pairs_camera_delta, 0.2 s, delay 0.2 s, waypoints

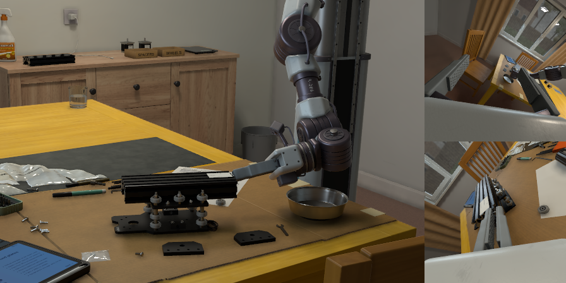R 39 72 1438, -96 24 -16, -11 21 97, 7. L 773 -201 1495, -71 23 -66, -69 -42 59, 104. Camera 521, 3 -97 -26

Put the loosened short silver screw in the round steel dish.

R: position x=+1 y=+0 z=-1 rotation rx=+51.8 ry=-13.5 rz=+9.0 grip=-3 | L: position x=+0 y=+0 z=+0 rotation rx=-0.1 ry=+0.0 rz=+0.0
